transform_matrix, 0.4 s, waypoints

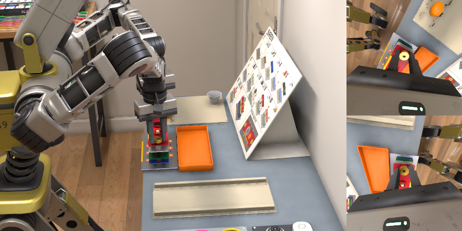R 343 -10 99, 0 0 -100, -96 -27 0, 25. L 352 160 99, 0 0 -100, 97 26 0, 25. Base. Camera 306 -1414 912, 5 88 -47, 100 -9 -5
right matrix: 0.271 -0.963 -0.001 0.343 -0.963 -0.271 0.005 -0.010 -0.005 0.000 -1.000 0.099; gripper: 0.025
left matrix: -0.261 0.965 -0.002 0.352 0.965 0.261 0.001 0.160 0.002 -0.002 -1.000 0.099; gripper: 0.025
base: 0.000 0.000 0.000

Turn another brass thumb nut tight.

right matrix: 0.382 -0.924 0.003 0.342 -0.924 -0.382 -0.002 -0.011 0.003 -0.002 -1.000 0.098; gripper: 0.040
left matrix: -0.377 0.926 -0.003 0.353 0.926 0.377 0.001 0.159 0.002 -0.002 -1.000 0.098; gripper: 0.035
